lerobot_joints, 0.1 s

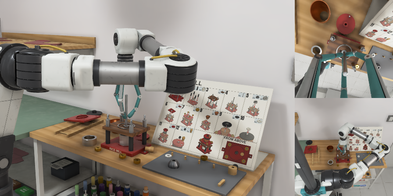R joints 90 62 -74 117 -86 103 -21, 423 -233 135, 2 -1 -100, -25 -97 1, 11, tips 0 -11 199, 11 7 199, -10 6 199. Torso joints 322. Base. Camera -531 -906 471, 83 50 -22, 52 -85 2
{"j1.pos": 90.5, "j2.pos": 62.3, "j3.pos": -73.9, "j4.pos": 116.9, "j5.pos": -86.5, "j6.pos": 102.7, "j7.pos": -20.8, "grip.pos": 6, "thumb_x.pos": 0.0, "thumb_y.pos": -10.5, "thumb_z.pos": 199.0, "index_x.pos": 11.0, "index_y.pos": 6.8, "index_z.pos": 199.5, "middle_x.pos": -10.2, "middle_y.pos": 6.3, "middle_z.pos": 199.3, "t1.pos": 321.8, "forward.pos": 0.0, "left.pos": 0.0, "turn_left.pos": 0.0}

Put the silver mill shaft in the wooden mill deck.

{"j1.pos": 90.5, "j2.pos": 62.3, "j3.pos": -73.9, "j4.pos": 116.9, "j5.pos": -86.5, "j6.pos": 102.7, "j7.pos": -20.8, "grip.pos": 10, "thumb_x.pos": 0.0, "thumb_y.pos": -13.7, "thumb_z.pos": 199.1, "index_x.pos": 13.5, "index_y.pos": 8.5, "index_z.pos": 199.5, "middle_x.pos": -12.5, "middle_y.pos": 7.9, "middle_z.pos": 199.3, "t1.pos": 321.8, "forward.pos": 0.0, "left.pos": 0.0, "turn_left.pos": 0.0}
